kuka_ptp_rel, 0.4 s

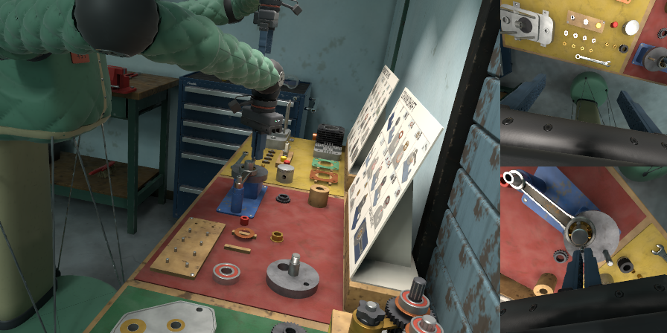R joints 102 36 -108 113 -86 76 22, 694 -76 118, 0 0 -100, -80 60 0, 5. L joints 108 54 -87 120 -73 100 -113, 635 226 362, 0 0 -100, 0 -100 0, 110. Torso joints 684. Base. Camera 847 -1135 475, -15 93 -35, 97 20 11

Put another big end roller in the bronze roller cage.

R: PTP_REL {A1 -0.63, A2 -0.06, A3 -0.30, A4 -0.09, A5 -0.72, A6 -0.45, A7 0.11}
R: GRIP(0.3)
